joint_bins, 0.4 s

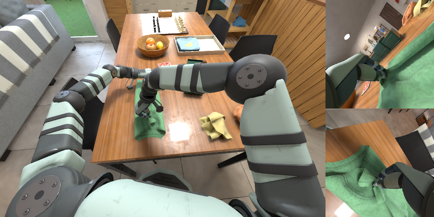R joints 123 -13 57 83 28 -39 -85, 402 137 781, 9 -29 -95, -32 90 -31, 0, tips 13 34 106, 18 45 106, 3 43 106, -10 38 103. L joints 81 40 93 57 27 -40 -119, 657 162 776, 25 -46 -85, -35 78 -53, 0, tips 13 -33 106, 18 -45 106, 4 -44 107, -10 -39 103. Torso joints 549. Base. Head 10 55. Camera 125 15 1271, 56 10 -82, 17 -98 0

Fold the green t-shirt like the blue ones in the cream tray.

128 129 127 129 128 129 127 0 128 128 128 128 128 128 128 128 128 128 128 128 128 127 128 127 128 128 128 1 128 128 128 128 128 128 128 128 128 128 128 128 128 128 128 128 128 128
